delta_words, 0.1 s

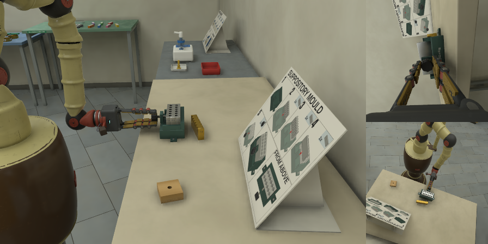R -129 490 1030, 100 -1 0, 1 99 10, 31. Base. Camera 1426, -1 45 90, 100 2 0

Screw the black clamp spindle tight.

R left 1 down 2 away 2 tipaway 27 close 11 B500500500
